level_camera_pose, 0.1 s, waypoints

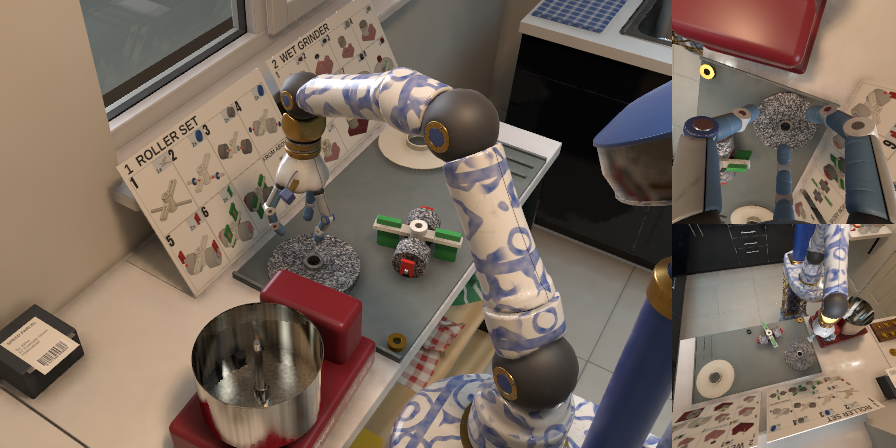R -53 894 974, -3 99 -14, -72 7 69, 59, tips 0 -40 147, 32 18 147, -31 18 147. Base. Camera 1961, 1 67 74, 100 -1 0
R487723493497599486428507569059t500500500i500500500m500500500 B500500500

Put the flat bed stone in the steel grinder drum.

R488729498498600490429505570056t500501500i494497499m506496499
